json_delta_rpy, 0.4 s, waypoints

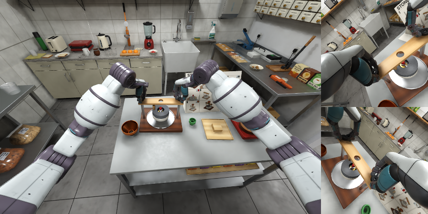R 702 -115 213, -1 0 -100, 87 50 -1, 19, tips 22 38 153, 34 77 155, 8 78 154. L 699 126 212, 1 1 -100, -99 15 0, 19, tips 23 -37 153, 33 -77 154, 9 -77 154. Base. Head 1 44. Camera 130 1 688, 72 1 -69, 1 -100 0

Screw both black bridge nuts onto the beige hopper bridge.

{"right": {"position": {"x": 1.0, "y": -0.7, "z": -0.4}, "rotation": {"roll": -0.2, "pitch": 0.0, "yaw": -17.7}, "grip": 0.03, "thumb": {"thumb_x": 2.2, "thumb_y": 13.0, "thumb_z": -3.6}, "index": {"index_x": -0.8, "index_y": -6.6, "index_z": -1.9}, "middle": {"middle_x": 0.4, "middle_y": -7.9, "middle_z": -3.0}}, "left": {"position": {"x": 0.7, "y": -0.1, "z": 0.1}, "rotation": {"roll": -0.2, "pitch": 0.0, "yaw": 0.1}, "grip": 0.03, "thumb": {"thumb_x": -4.0, "thumb_y": -17.0, "thumb_z": -5.0}, "index": {"index_x": -1.2, "index_y": 6.5, "index_z": -1.8}, "middle": {"middle_x": 0.1, "middle_y": 5.0, "middle_z": -1.8}}, "base": {"forward": -0.1, "left": 0.0, "turn_left": 0.0}}
